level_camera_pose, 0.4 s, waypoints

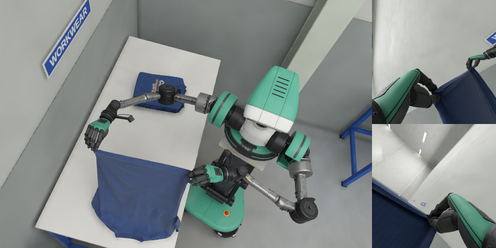R -241 1231 607, -25 46 -85, -13 -89 -44, 0, tips 14 39 124, 21 48 125, 6 50 127, -13 47 122, -28 49 109. L 169 1236 501, -87 46 -16, 45 89 10, 0, tips 15 -37 126, 21 -52 126, 9 -52 128, -12 -47 122, -28 -49 109. Base. Camera 2623, 10 85 52, 99 -12 0
R440808402475546415487411456000t500500500i500500500m500500500r500500500l500500500 L542809375413546484545589510000t500500500i500500500m500500500r500500500l500500500 B500500500

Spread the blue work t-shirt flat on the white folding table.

R439808401475546415487411456000t505531484i498483491m499488494 L542809374413546484545589510000t504463482i499518491m496513492r500499500 B453485500
